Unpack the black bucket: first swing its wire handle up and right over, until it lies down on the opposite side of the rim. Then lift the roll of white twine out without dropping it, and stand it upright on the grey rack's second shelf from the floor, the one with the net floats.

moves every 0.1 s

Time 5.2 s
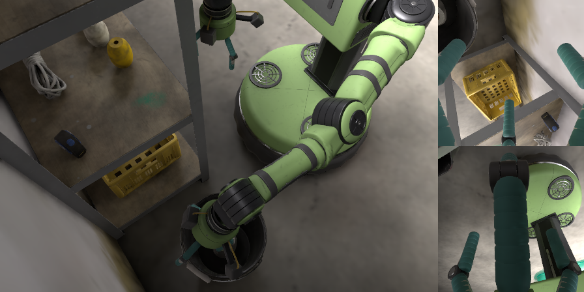C564 R499675402500600500442500581102e472632465 L486694285459590486447463423102e561653339

R500526500e500526500 L500526500e500526500
R500527500e500527500 L500527500e500527500
R500528500e500528500 L500527499e500527500
R500528500e500528500 L500528500e500528500
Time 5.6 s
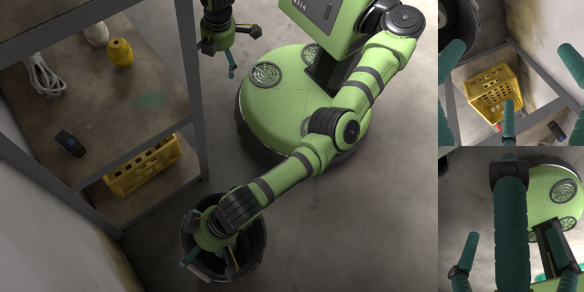C564 R499685402500600500442500581102e472641465 L486703285459590486447464423102e561662339

R500528500e500528500 L500528500e500528500
R500528500e500528500 L500528500e500529500
R500528500e500528500 L500529500e500529500
R500529500e500529500 L500529500e500529500
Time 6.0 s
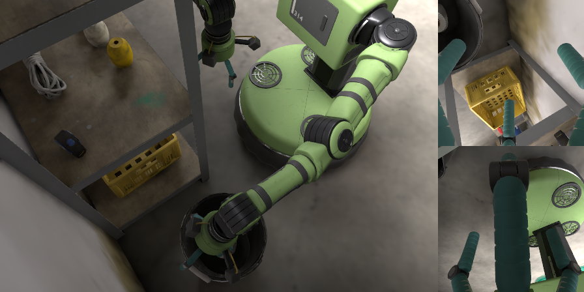C564 R499695402500600500442500581102e472651465 L486713285459590486447463423102e561672339

R500528500e500528500 L500528501e500528500
R500526500e500526500 L500526500e500526500
R500525500e500525500 L500525500e500525500
R500525500e500526500 L500525500e500525500
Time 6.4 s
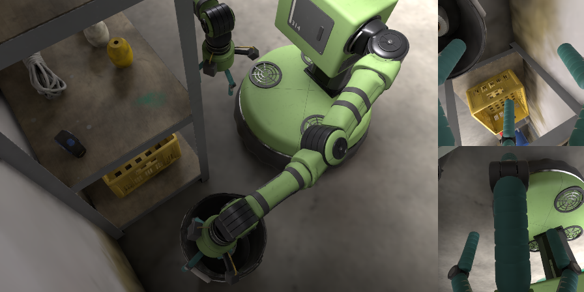C564 R499704402500600500442500581102e472660465 L486723285459590486447464423102e561682339

R500525500e500525500 L500524500e500525500
R500524500e500525500 L500524500e500525500
R500526500e500526500 L500526500e500526500
R500526500e500526500 L500526500e500526500
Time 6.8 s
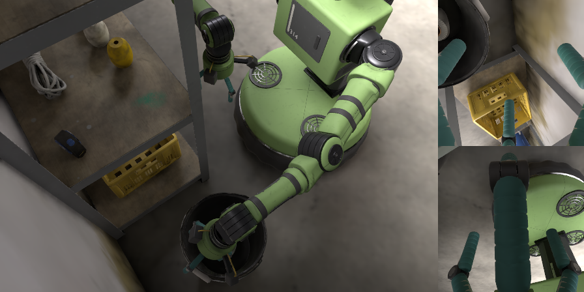C564 R499713402500600500442500581102e472669465 L486731285459590486447464423102e561690339

R500527500e500527500 L500528500e500527500
R500526500e500526500 L500526500e500526500
R500527500e500527500 L500527500e500527500
R500527500e500527500 L500527500e500527500
